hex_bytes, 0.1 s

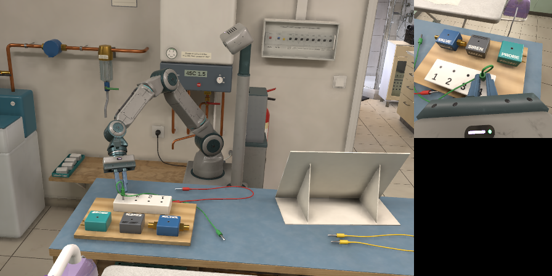R -273 751 1400, 21 73 -65, -95 0 -31, 12. Base. Camera 1705, 1 36 93, 100 -4 0

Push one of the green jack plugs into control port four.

7CC7FE8367F97FB7F9FFF800800800
